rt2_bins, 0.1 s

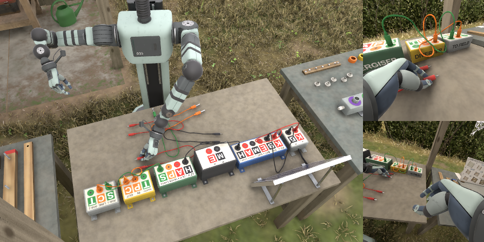R 350 -368 255, 5 53 -85, 99 -10 0, 14, tips 12 21 104, 13 58 105, 6 36 62, -8 34 55. L 594 -45 19, 18 -68 -71, -97 -25 0, 0, tips 13 -31 105, 13 -52 105, 6 -37 57, -9 -34 51. Base. Camera 1264 117 1238, -58 3 -81, 5 100 0

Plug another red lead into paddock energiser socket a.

0 128 128 128 128 128 128 210 128 128 128 128 128 128 128 128 128 128 128 128 128 128 128 128 128 128 255 128 127 128 128 128 128 128 128 127 128 128 128 128 128 128
